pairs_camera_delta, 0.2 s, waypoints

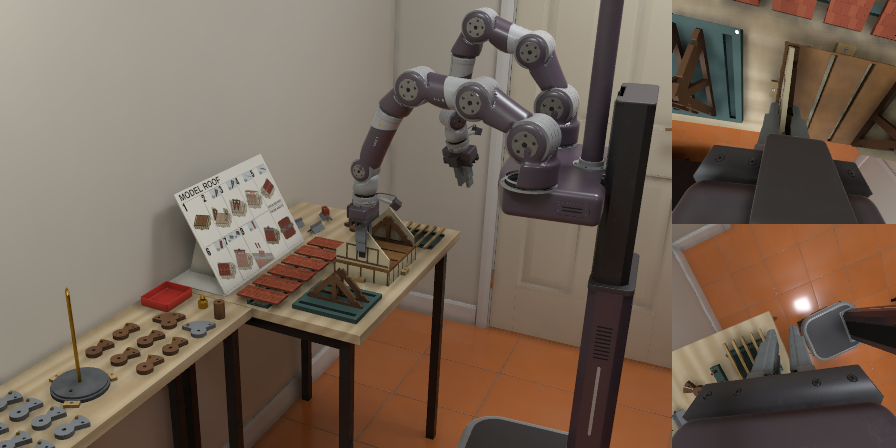R 396 -130 2363, 25 80 55, 77 17 -61, 18. L 75 59 2126, -1 93 38, 45 -33 83, 16. Base. Camera 948, 0 -93 -37

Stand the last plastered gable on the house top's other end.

R: position x=+0 y=+0 z=+0 | L: position x=-1 y=+3 z=+1 rotation rx=-0.7 ry=+0.3 rz=-0.8 grip=-16 | base forward=+0 left=+0 turn_left=+0.0
